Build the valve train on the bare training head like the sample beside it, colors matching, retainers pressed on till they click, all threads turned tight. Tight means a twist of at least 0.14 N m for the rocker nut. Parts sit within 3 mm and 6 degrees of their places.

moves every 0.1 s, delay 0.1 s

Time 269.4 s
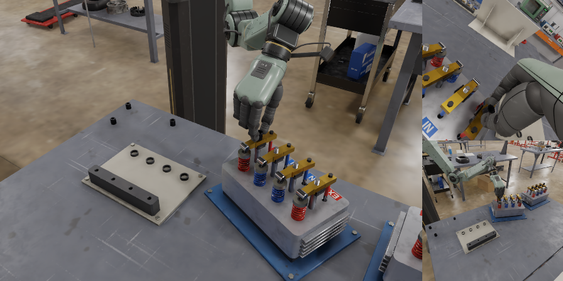C538 R526631422499600497435497424008t520537649i521574650m508554585r486550575e523611525

Rt487503500i511497500
Rt486507500i513494500
R500501500t491508499i509493499
Rt499509500i502492499
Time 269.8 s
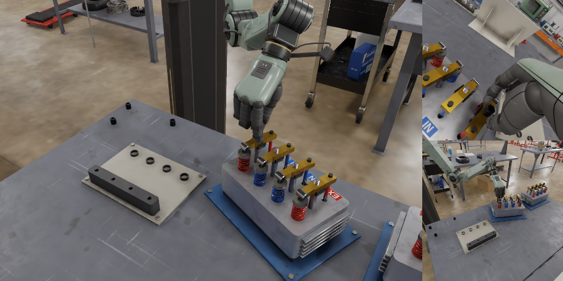C538 R526631422499600497435497424004t507539649i534571651m508554585r486550575e523611525

Rt505509499i496491498
Rt507509499i494491498
Rt508505499i496495498
hold
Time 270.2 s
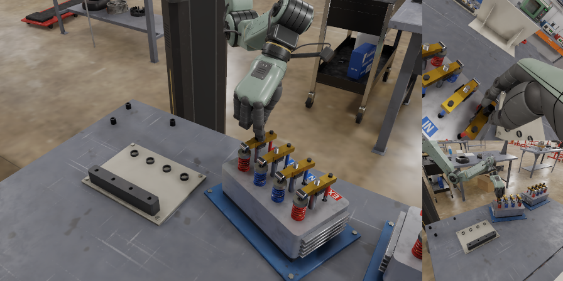C538 R526632422499600497435497424000t507546648i532565650m508554585r486550575e523611525

Rt509504499i497496498
Rt509504499i495496498
Rt510505498i494496497
Rt510505498i494495497
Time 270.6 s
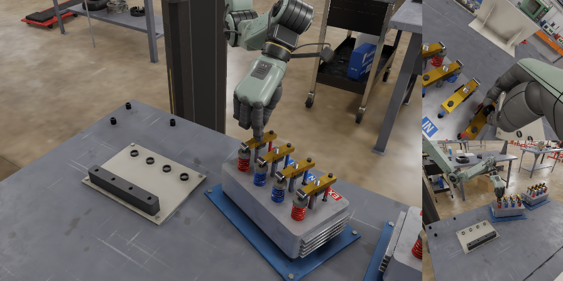C538 R526632422499600497435497424000t510543649i529568650m508554585r486550575e523611525

Rt511506498i495494497
Rt511507498i497493498
R500499501
Rt505499500i499502500
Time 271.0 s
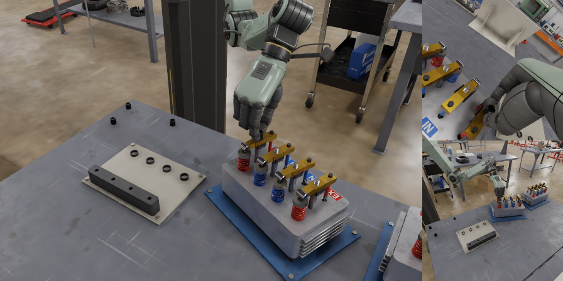C538 R526632422499600497435497424003t517540649i522570650m508554585r486550575e523611525

Rt503496500i499504500
Rt502495500i499504500
Rt496497500i504502500
Rt489501500i509499500
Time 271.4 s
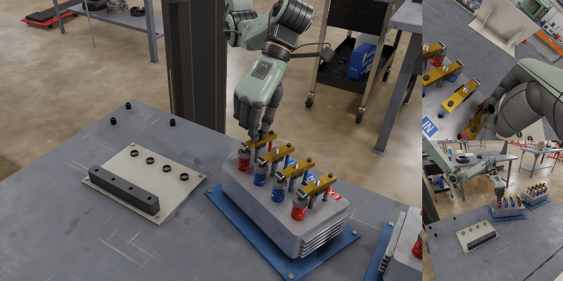C538 R526632422499600497435497424009t520536649i521574650m508554585r486550575e523611525

Rt485506500i513495500
Rt488508500i511493500
Rt496509499i505492499
Rt503509499i498491498
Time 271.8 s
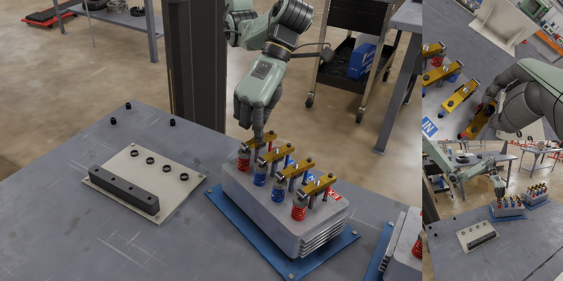C538 R526632422499600497435497424002t505541649i535569650m508554585r486550575e523611525

Rt507509499i494490498
Rt509506500i495494499
hold
Rt509505499i496496497
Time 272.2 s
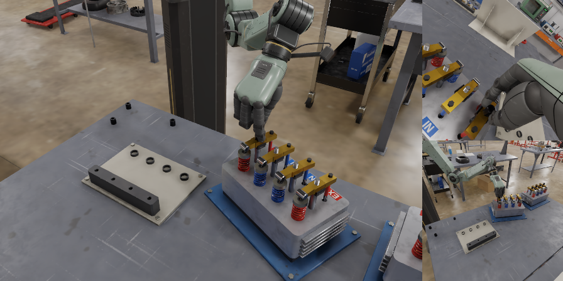C538 R527632422499600497435497424000t507544649i532565650m508554585r486550575e523611525

Rt510505499i496496497
Rt511505498i495496497
Rt513505498i495495497
Rt513506498i494494497
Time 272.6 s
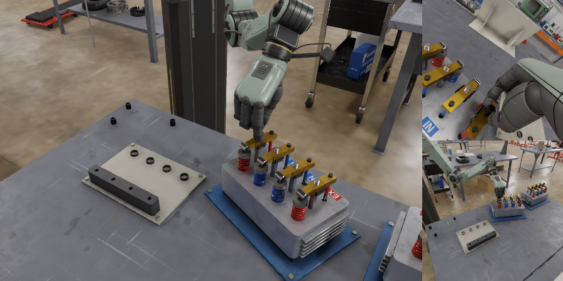C538 R527632422499600497435497424000t508542648i528568650m508554585r486550575e523611525

Rt512508498i495494498
Rt507508498
Rt503498500i498502500
Rt501495500i498505500
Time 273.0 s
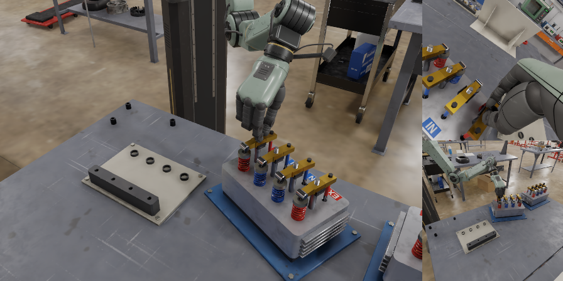C538 R528632421499600497435497424001t520541649i523569650m508554585r486550575e523611525

Rt500494500i498506500
Rt496496500i501503500
Rt491500500i507500500
Rt486504500i512496500
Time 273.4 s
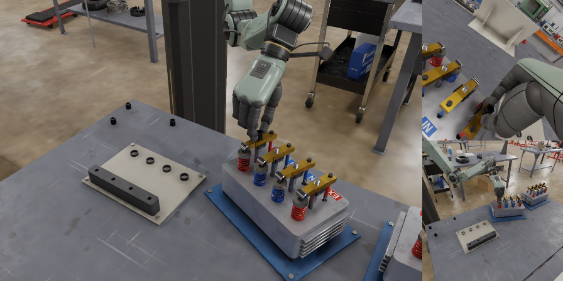C538 R526631422499600497435497424010t519535649i522575650m508554585r486550575e523611525

Rt487508500i513493500
R501500500t492508500i507493500
Rt500509499i500492499
R499500500t506509499i495491498
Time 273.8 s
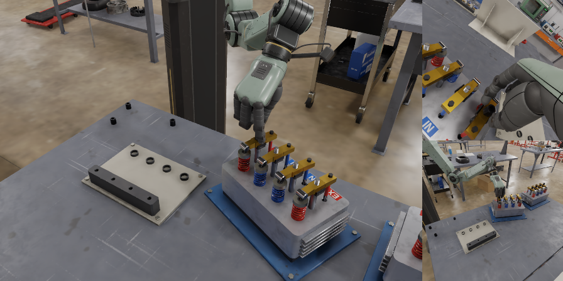C538 R527632422499600497435497424000t505542649i535568650m508554585r486550575e523611525

Rt508509499i495491498
Rt508504500i496495499
R500500500t509504499i497496498
Ri496496497
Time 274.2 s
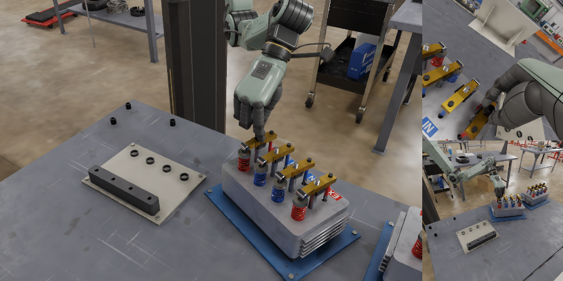C538 R526632422499600497435497424000t507545649i531565650m508554585r486550575e523611525

Rt511504499i496496497
Rt512504499i495496498
Rt514504499i495496498
Rt515505499i495495498
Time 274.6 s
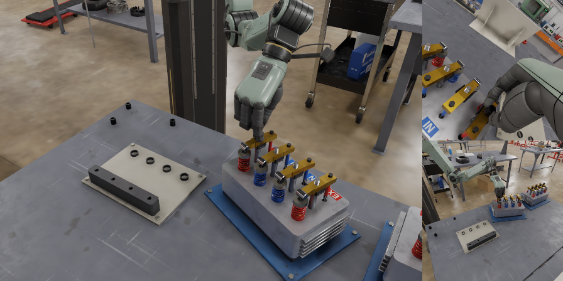C538 R527632421499600497435497424000t507544647i527567650m508554585r486550575e523611525

Rt516506499i496495498
hold
Rt504505498i499496498
Rt501498499i499503499
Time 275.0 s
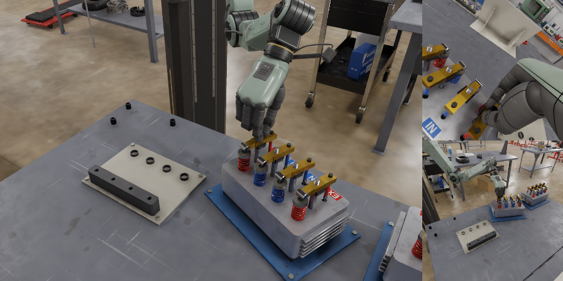C538 R528632421499600497435497424001t521541649i523568650m508554585r486550575e523611525

Rt500494500i498507500
Rt500494500
Rt499496500
Rt499498500i500501500
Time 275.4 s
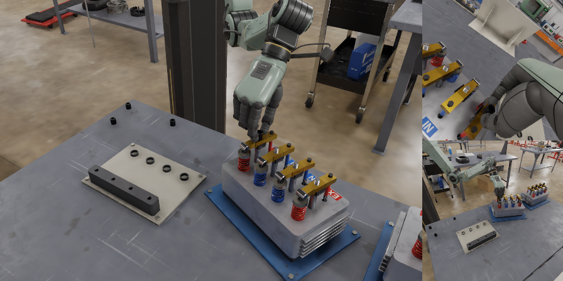C538 R526632422499600497435497424010t521536648i521575650m508554585r486550575e523611525

hold
R501500500
Rt500501500i500501500m500500502r500499502
Rm500499505r501498505
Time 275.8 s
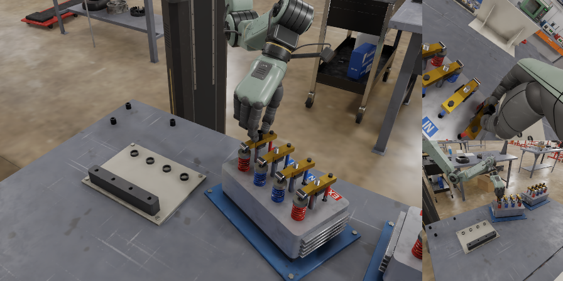C538 R527632422499600497435497424011t520534648i521575650m508554585r486550575e523611525

hold
Rt499499500i499503500m500499503
R500501499
hold
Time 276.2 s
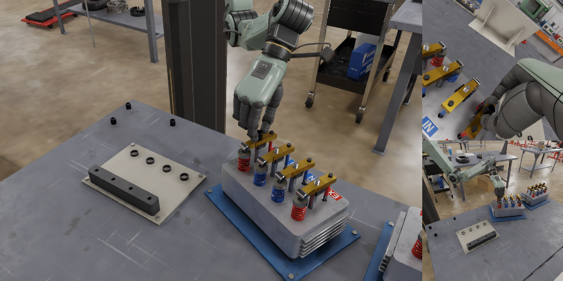C538 R527632422499600497435497424011t520535648i521577650m508553590r487548580e523611525

hold
hold
R500501500
hold
hold
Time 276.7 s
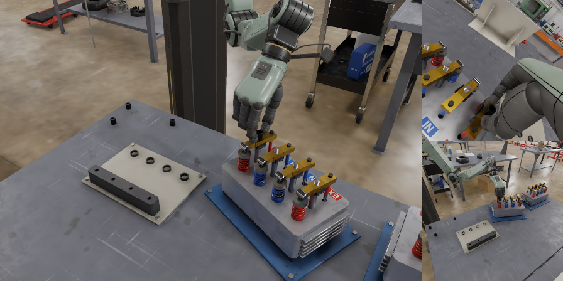C538 R526632422499600497435497424012t519534648i520578650m508553590r487548580e523611525

hold
R500501501
hold
R500501500
Rt500499501
R500500500
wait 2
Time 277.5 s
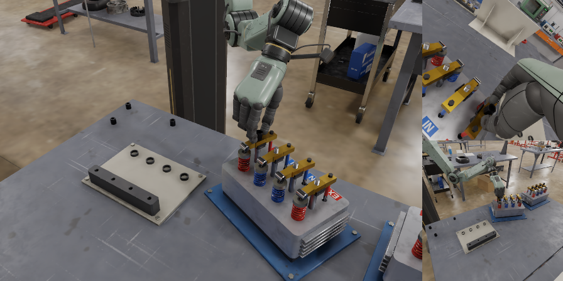C538 R526632422499600497435497424012t519534649i520578650m508553590r487548580e523611525

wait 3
Rt500502500
Rt500506500i500497501
hold
Rt500507499i500496500
Rt500506500i501494500
Rt500506500i501494500
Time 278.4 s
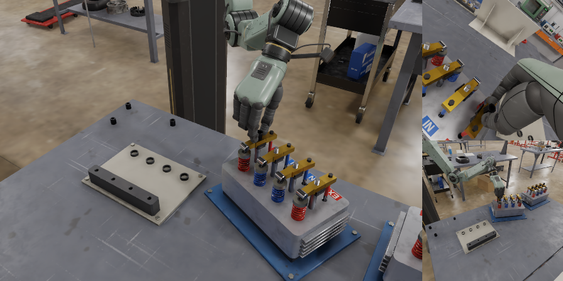C538 R527632422499600497435497424006t519539649i521576651m508553590r487548580e523611525

Rt500500499i500497500
Rt501505498i501495498m500500499
Rt501509497i501491497m500500496r500500497
Rt501513496i502489496r500500496
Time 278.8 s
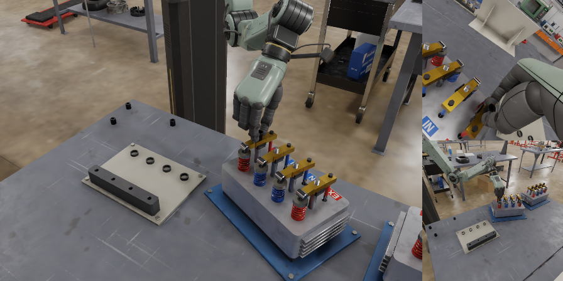C538 R526632422499600497435497424004t519539649i521573651m508553590r487548580e523611525

Rm500500496
R500502499t501513496i502488496m500500496r500500496
Rm500500496
Rm500500496r500500497
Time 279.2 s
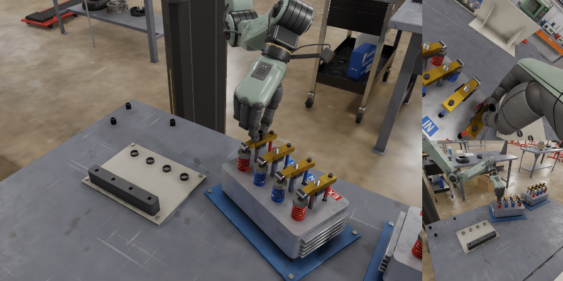C538 R526632422499600497435497424003t520541648i521572650m508553585r487548575e523611525

R500501500m500500496r500501497
hold
R500502499m500500497r500501497
Rm500500497r500501497
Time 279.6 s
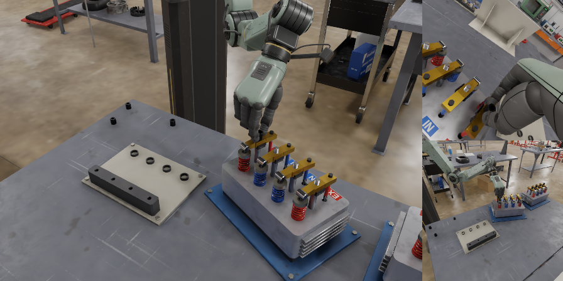C538 R526632422499600497435497424003t520541648i521572650m508553580r487549571e523611525

hold
R500501500m500501498r500501498
hold
Rm500501499r499502499
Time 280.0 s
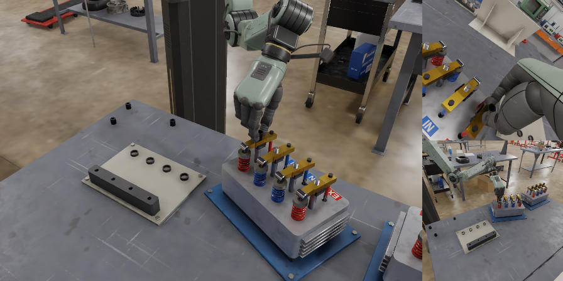C538 R526632422499600497435497424003t520541648i521572650m508553577r487550568e523611525

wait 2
R500500500t500507498i501494498
Rt500501500i500499500r501499500
Rt500499500i500501500
Rt500499500
Rt500499500i500501500
Rt500499500
Rt500497500i500502500
hold
Rt500497500
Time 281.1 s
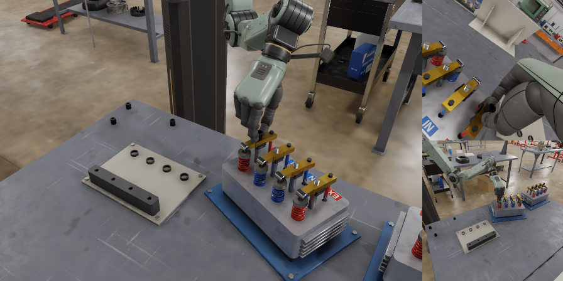C538 R526632422499600497435497424007t520539649i521575650m508554576r487551567e523611525

hold
hold
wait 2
R500500500500496500500
R500500500500486500500
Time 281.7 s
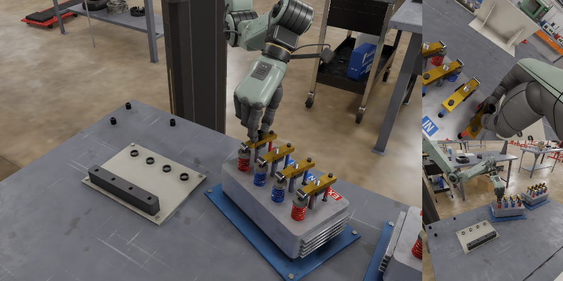C538 R526632422499600497435497424010t520536649i521576650m508554576r487551567e523611525

R500500500500479500500t500501500
R499500500500478501500
R499500500500479501500m500500502r500499502
R500500500500481500500
